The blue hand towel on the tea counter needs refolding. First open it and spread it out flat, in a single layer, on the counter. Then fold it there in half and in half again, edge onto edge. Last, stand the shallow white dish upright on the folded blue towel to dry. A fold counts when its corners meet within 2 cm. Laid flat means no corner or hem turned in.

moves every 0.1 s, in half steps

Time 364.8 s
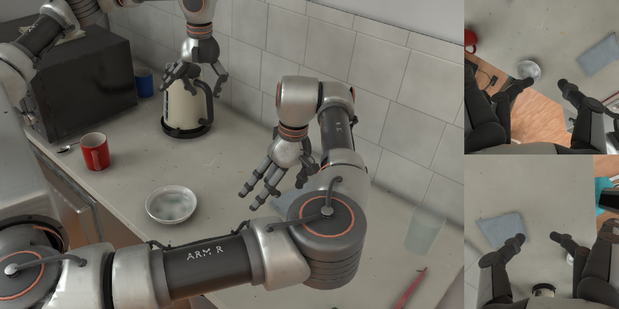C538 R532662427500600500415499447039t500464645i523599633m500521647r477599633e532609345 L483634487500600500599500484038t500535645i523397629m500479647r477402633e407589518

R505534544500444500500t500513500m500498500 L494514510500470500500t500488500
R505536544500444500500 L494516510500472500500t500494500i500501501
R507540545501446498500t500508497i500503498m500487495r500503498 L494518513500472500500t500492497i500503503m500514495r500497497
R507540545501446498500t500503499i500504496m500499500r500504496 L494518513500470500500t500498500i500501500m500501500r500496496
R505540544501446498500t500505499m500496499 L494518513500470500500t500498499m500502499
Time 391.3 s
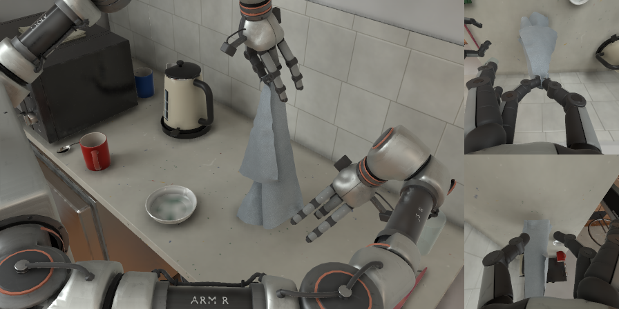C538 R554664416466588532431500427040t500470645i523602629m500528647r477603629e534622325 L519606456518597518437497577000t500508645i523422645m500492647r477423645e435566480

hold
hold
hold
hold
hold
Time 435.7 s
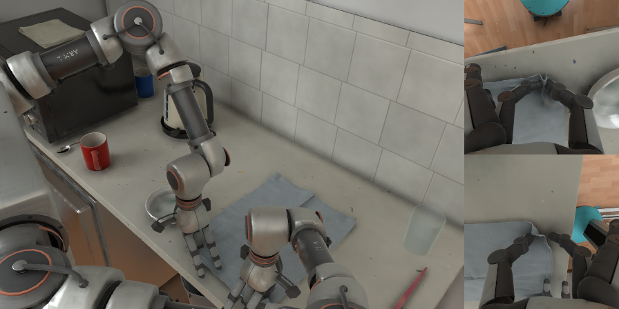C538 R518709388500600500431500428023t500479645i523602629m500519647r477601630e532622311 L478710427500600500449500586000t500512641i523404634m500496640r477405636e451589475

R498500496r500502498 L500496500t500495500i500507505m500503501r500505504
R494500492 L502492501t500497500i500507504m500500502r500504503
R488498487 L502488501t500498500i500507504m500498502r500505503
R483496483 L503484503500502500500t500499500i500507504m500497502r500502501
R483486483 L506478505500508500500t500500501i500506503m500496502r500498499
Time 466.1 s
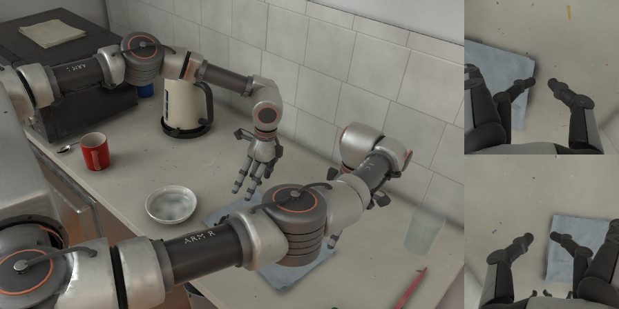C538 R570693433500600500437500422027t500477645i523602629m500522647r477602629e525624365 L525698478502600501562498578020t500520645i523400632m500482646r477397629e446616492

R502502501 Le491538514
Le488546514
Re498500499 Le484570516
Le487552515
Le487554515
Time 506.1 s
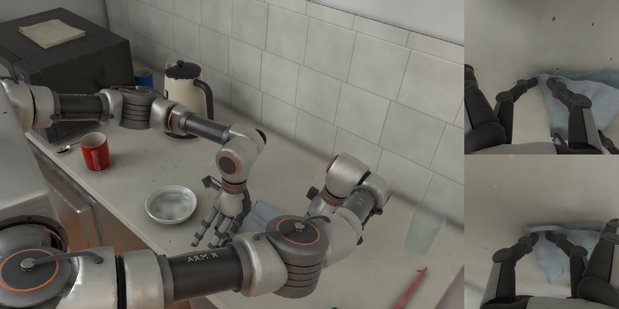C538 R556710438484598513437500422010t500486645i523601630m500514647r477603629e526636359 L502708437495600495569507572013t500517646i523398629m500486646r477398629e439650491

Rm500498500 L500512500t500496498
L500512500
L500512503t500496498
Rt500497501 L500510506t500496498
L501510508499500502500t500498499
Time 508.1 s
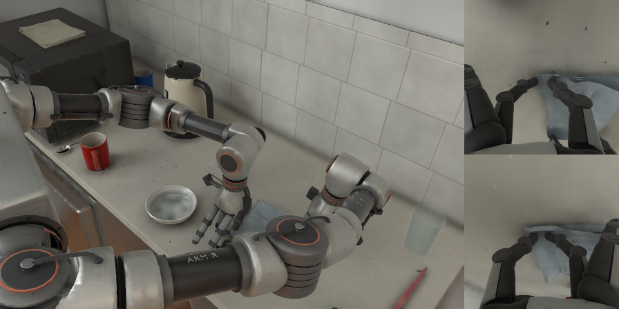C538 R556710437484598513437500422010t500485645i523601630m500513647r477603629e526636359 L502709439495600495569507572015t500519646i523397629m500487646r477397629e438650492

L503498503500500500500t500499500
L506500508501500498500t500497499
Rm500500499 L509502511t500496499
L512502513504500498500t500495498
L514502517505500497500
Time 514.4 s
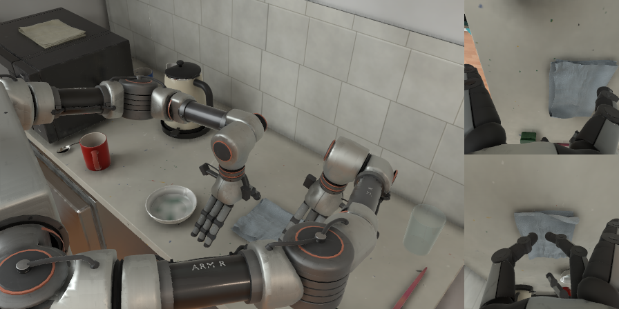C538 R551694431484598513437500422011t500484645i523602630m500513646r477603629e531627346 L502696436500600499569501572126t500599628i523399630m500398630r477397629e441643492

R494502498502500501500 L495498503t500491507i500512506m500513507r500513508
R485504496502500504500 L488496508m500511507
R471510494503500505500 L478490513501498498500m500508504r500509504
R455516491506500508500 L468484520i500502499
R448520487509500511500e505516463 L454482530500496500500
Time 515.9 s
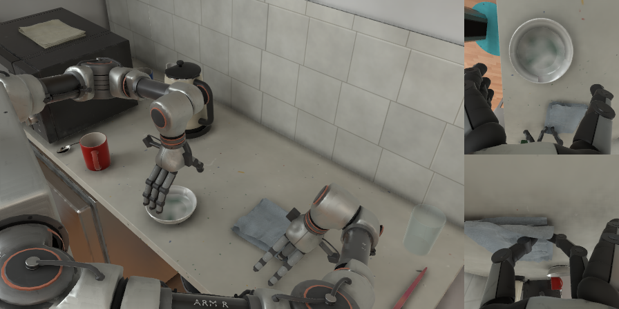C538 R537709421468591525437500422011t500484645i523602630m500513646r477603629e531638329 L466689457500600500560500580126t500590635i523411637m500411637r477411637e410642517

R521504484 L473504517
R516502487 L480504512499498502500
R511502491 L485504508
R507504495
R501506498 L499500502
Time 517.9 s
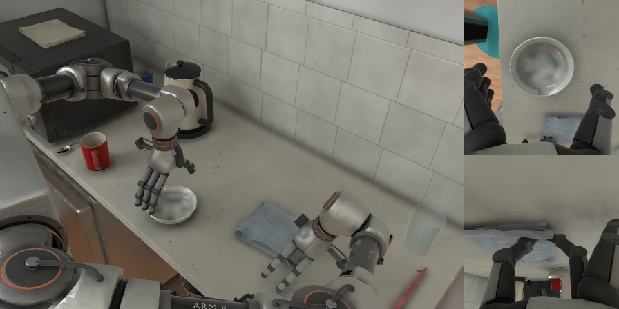C538 R541710418468591526437500422010t500485645i523602630m500513647r477603629e531639328 L461694460500600499559501581126t500590635i523411637m500411637r477411637e404644519

L502548501
Rt500499500 L502554501
L503548500
L503538500
L502528501
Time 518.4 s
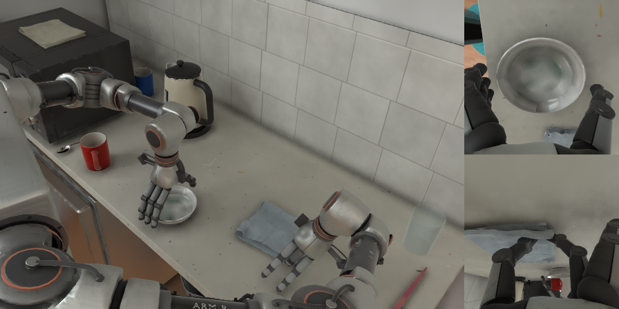C538 R541710418468591526437500422011t500485645i523602630m500513647r477603629e531639327 L461707460500600499559501581126t500590635i523411637m500411637r477411637e402650518

L500518500
L500510500
hold
hold
Lt500498501i500501501m500503502r500502502
Lt500493506i500506505m500509506r500508506
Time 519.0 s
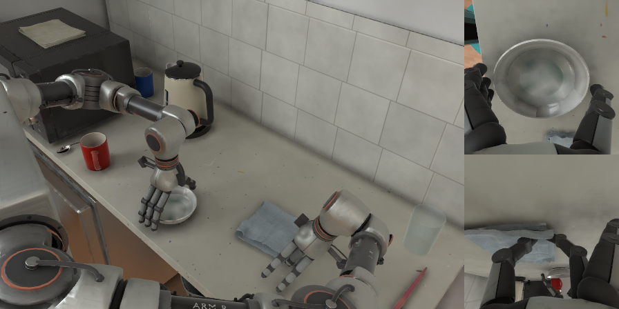C538 R541710418468591526437500422011t500485645i523602630m500513647r477603629e531639328 L461709460500600500559501581126t500590635i523412637m500412638r477412637e401651518

Lt500490507i500509507m500512508r500511508
Lt500489507i500510507m500511507r500512508
Lt500486507i500512507m500511506r500513506
Lt500488504i500512504m500507502r500514503
Lt500502499i500512503m500499499r500502501
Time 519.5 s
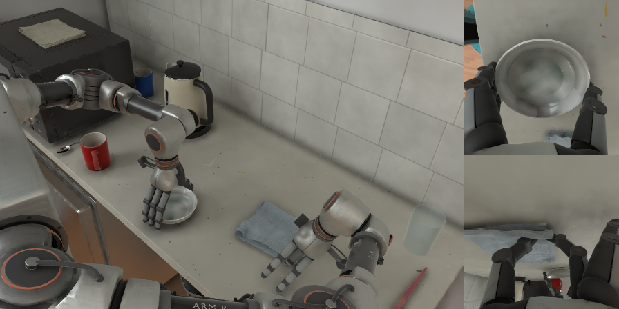C538 R541710418468591526437500422011t500485645i523602630m500513647r477603629e531639328 L461708460500600499559501581126t500579643i523425646m500423645r477425646e401651518

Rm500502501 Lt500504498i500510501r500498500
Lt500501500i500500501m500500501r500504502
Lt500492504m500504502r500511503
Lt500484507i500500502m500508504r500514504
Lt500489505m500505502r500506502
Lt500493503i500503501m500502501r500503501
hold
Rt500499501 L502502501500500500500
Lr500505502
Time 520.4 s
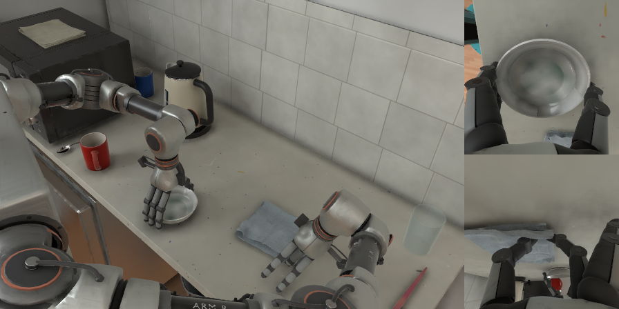C538 R541710418468591526437500422011t500485645i523602630m500513647r477603629e531639328 L461708460500600500559500581126t500579642i523428646m500423645r477427646e401651518

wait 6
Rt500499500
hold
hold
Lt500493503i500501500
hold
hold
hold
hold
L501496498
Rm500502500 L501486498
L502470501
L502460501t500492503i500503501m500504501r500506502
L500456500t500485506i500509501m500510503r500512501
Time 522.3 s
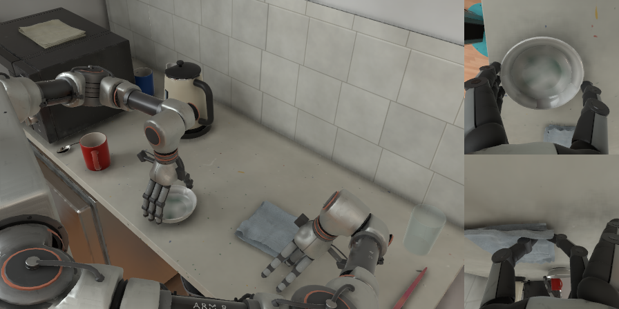C538 R541710418468591526437500422011t500485645i523602630m500514646r477603629e531639328 L461703460500600500559500581126t500576644i523429647m500425646r477430647e402649518

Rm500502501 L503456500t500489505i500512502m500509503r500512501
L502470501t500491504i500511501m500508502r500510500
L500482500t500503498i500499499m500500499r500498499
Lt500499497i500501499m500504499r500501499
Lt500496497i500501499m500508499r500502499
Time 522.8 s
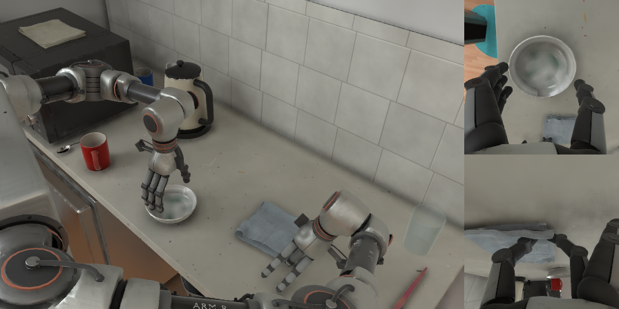C538 R541710418468591526437500422011t500485645i523602630m500514646r477603629e531639328 L461695460500600500559500581116t500568647i523438647m500434647r477439647e403645519

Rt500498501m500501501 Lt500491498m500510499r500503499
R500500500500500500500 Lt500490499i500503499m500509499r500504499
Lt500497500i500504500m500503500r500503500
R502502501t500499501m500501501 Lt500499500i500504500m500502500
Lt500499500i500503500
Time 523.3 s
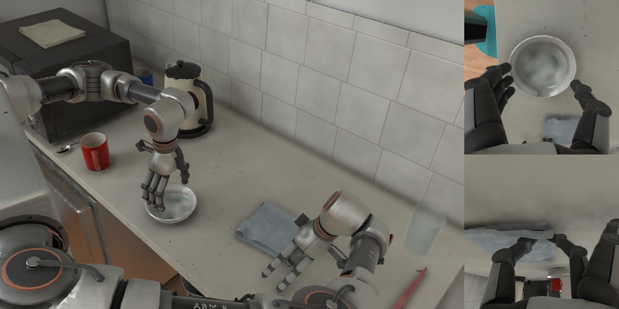C538 R541710419468591526437500422012t500485645i523602630m500514647r477603629e531639327 L461695460500600500559500581097t500560645i523444647m500444647r477445647e403645519

R500502500 Lt500497500
Lt500498500m500501500r500502500
Lt500504500i500496500m500496500r500497500
Rt500499500 Lt500518498i500482498m500483498r500483498
L500502500t500529492i500472493m500472493r500471493
L502504501t500525493i500473492m500472492r500474493
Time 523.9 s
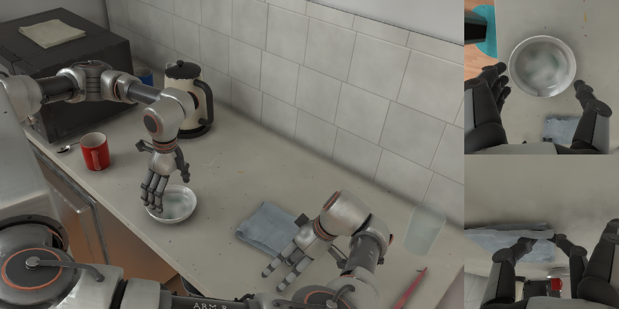C538 R541709418468591526437500422011t500485645i523602630m500514647r477603629e531639327 L461695460500600500559500581122t500571644i523431645m500431645r477432645e403646519

L502504501i500482493r500481493
Rm500501500 L500504500t500509496
Rm500500499 Lt500506497
L502502501
L502502501t500502499
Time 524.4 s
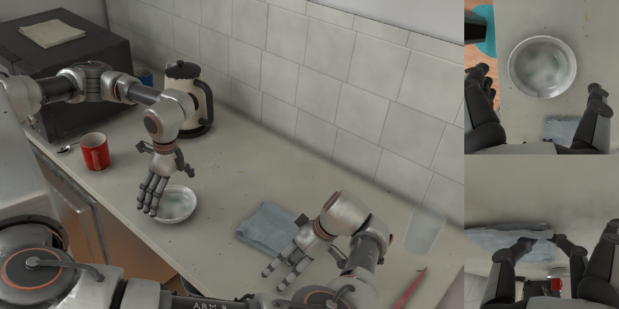C538 R541710418468591526437500422011t500485645i523602630m500514646r477603629e531639327 L461696460500600500559500581126t500588638i523413639m500413639r477414639e403646519

Rm500500501 L500504500
Rm500500501 L500504500t500499500
hold
L502502501
L502504501
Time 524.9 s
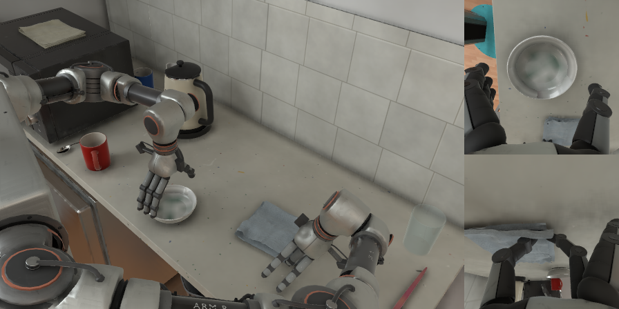C538 R541710418468591526437500422011t500485645i523602630m500514647r477603629e531639327 L461697460500600500559500581126t500588637i523413639m500413639r477413639e403646519

L500508500
L500510500
Rt500500499 L500518500
L500528500
L500532500
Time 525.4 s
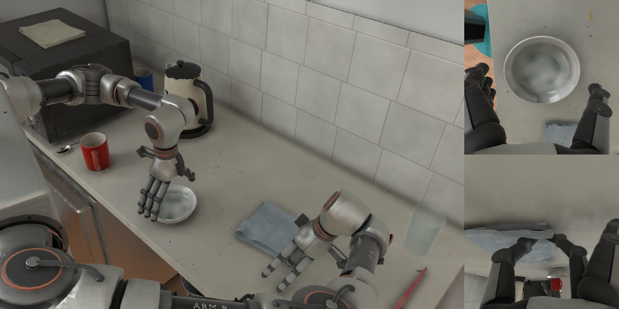C538 R541710418468591526437500422011t500485645i523602630m500513647r477603629e531639327 L461701460500600500559500581126t500588637i523413639m500413639r477413639e402648519

L500532500
L500526500
Rt500500501 L500518500
hold
L502502501
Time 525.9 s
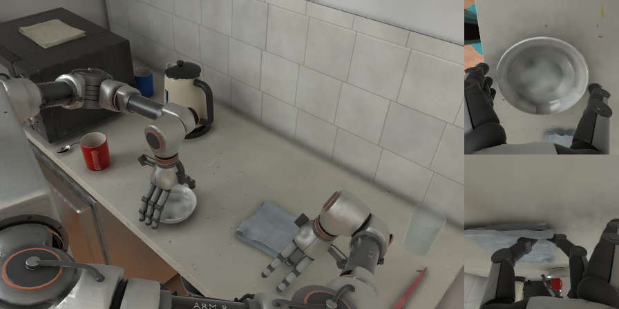C538 R541710418468591526437500422011t500485645i523602630m500514647r477603629e531639327 L461707460500600500559500581126t500588637i523413639m500413639r477413639e401651518

Rm500500499 Lt500498501i500501501m500503502r500501501
Lt500493504i500507504m500509505r500506504
Lt500488508i500512508m500514508r500512508
Lt500489507i500512507m500513506r500512507
Lt500489505i500512505m500512504r500513505
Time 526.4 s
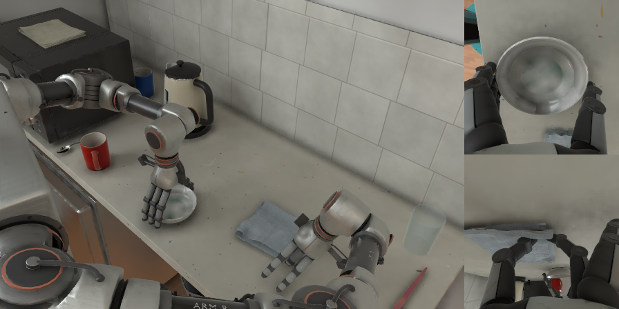C538 R541710418468591526437500422011t500485645i523602630m500513646r477603629e531639327 L461707461500600500559500581126t500580643i523423645m500424645r477423645e401651518

Rm500500501 Lt500491502i500513502m500499499r500514502
Lt500501499i500511501r500511501
Lt500497501i500502501m500507503r500501501
Lt500486506i500503503m500513505r500503503
Lt500475509i500506504m500517506r500506504
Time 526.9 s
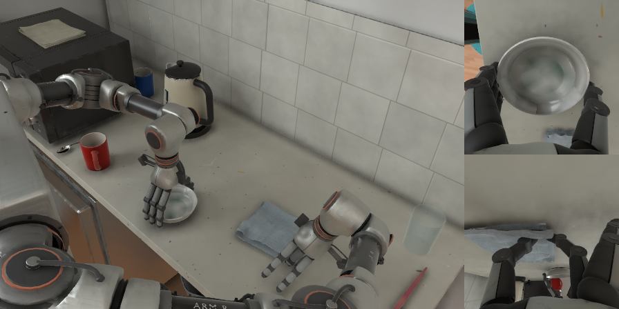C538 R541710418468591526437500422011t500485645i523602630m500513647r477603629e531639327 L461707461500600500559500581126t500579643i523429647m500426646r477429647e401651518

Lt500475508i500510504m500513504r500510504
Lt500472509i500515503m500518504r500514503
Lt500473508
Lt500474508r500514502
Li500512502r500512502
hold
Rm500501500
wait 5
L500500500
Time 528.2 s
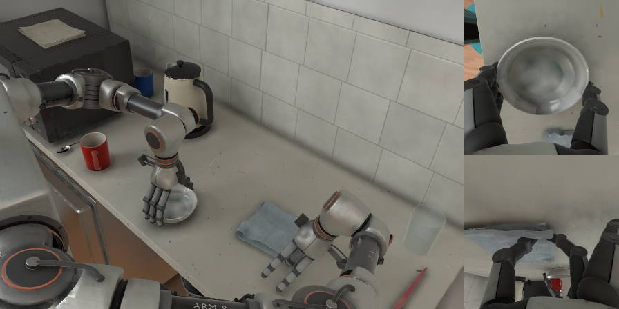C538 R541710418468591526437500422011t500485645i523602630m500514646r477603629e531639327 L461707461500600500559500581126t500579643i523431646m500428645r477432646e401651518

L500496500
L501490498
L501484498
L503478500
L506472500
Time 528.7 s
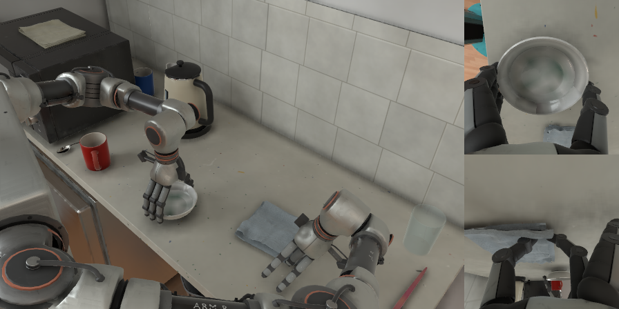C538 R541710418468591526437500422011t500485645i523602630m500514646r477603629e531639327 L462703460500600500559500581126t500579643i523431646m500428645r477432646e402649518

L505470497
Rt500500499 L505470497
L506478500
L504486498t500472508m500515504r500510503
Rm500500501
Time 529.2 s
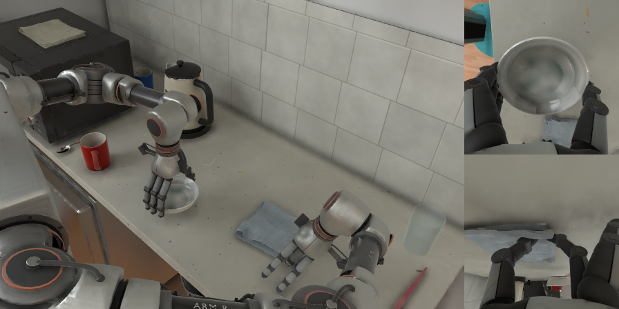C538 R541710419468591526437500422011t500485644i523602630m500514646r477603629e531639327 L463697460500600500559500581126t500579643i523431646m500428645r477431646e404647518

hold
Rt500500501 L500498500
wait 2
Rm500501500
L506498500
L514498496
L529496490
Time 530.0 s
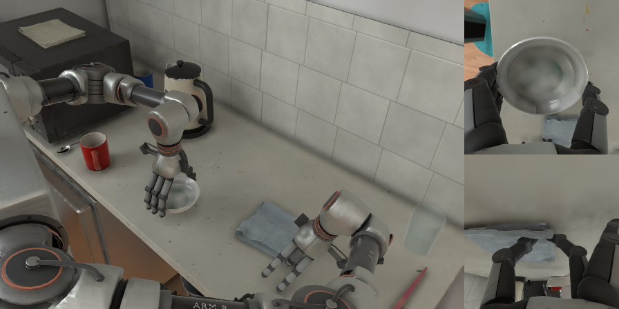C538 R541710419468591526437500422011t500485645i523602630m500513647r477603629e531639327 L464697459500600500559500581126t500578643i523431646m500427645r477431646e406647518

L544494488501498498500
L559492482
L571492478
L576492478
L577494476500498500500
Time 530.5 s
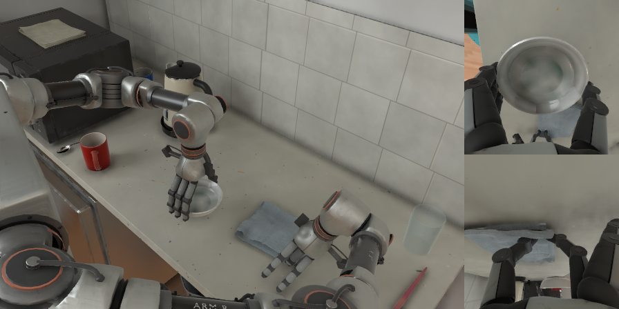C538 R541710419468591526437500422011t500485645i523602630m500513647r477603629e531639327 L481695455500600500558500581126t500578643i523431646m500427645r477431646e420646510

L577496476
Rt500499500 L579498478
L579498478
L577500476500498497500
L577502476
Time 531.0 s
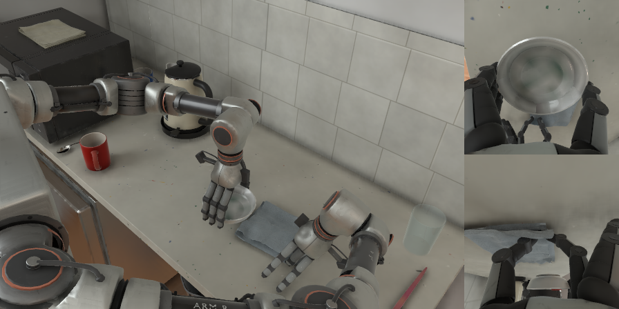C538 R541710419468591526437500422011t500485645i523602630m500513647r477603629e531639327 L503695448499600500557501582126t500578643i523431646m500427645r477431646e436644497

Rm500501500 L579504478
L579506478501498498500
L577508476
L573508478
L565510482
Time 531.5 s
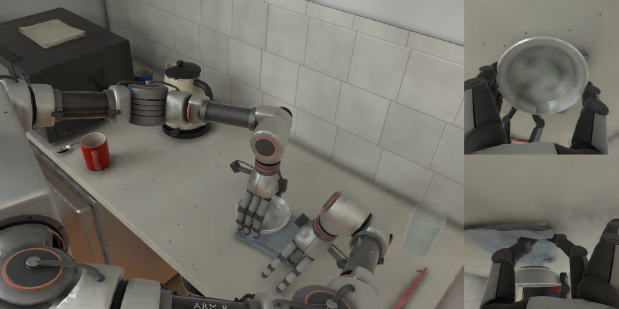C538 R541710418468591526437500422011t500485645i523602630m500514646r477603629e531639327 L524697442499600500556501583126t500578643i523431646m500427645r477431646e450640479

L551514486
L536518491
L519520495
L508520499
L502520501
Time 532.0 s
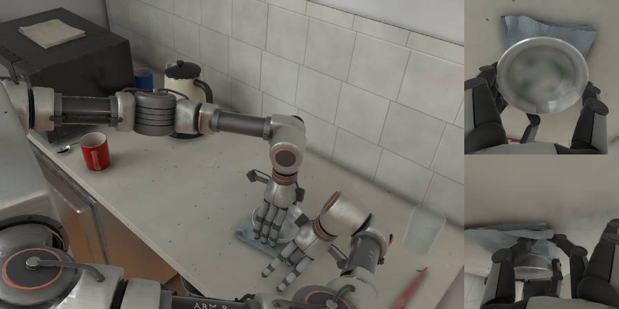C538 R541710419468591526437500422011t500485645i523602630m500514646r477603629e531639327 L533702439500600500556500583126t500578643i523431646m500427645r477431646e455639468

L500520500
L501516498
L501508498
L500504500
hold
